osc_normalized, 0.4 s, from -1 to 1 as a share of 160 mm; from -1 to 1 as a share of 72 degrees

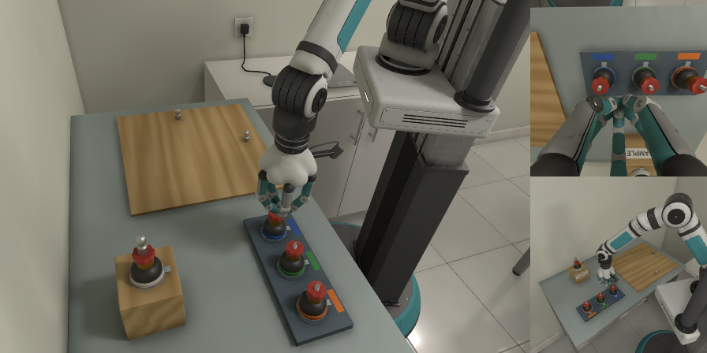R 359 435 135, 0 -1 -100, 52 85 -1, 8, tips 0 -10 146, 10 -3 147, 7 10 147, -8 11 146, -11 -3 146. Base. Camera 410 992 668, -2 -77 -64, -100 -5 8

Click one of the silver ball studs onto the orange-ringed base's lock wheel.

[-0.262, 0.515, 0.062, 0.000, 0.000, 0.000, 1.00, 0.000, 0.006, -0.006, 0.000, 0.000, 0.000, 0.000, 0.000, 0.000, 0.000, 0.000, 0.000, -0.001, 0.006, -0.006, 0.000, 0.000, 0.000]
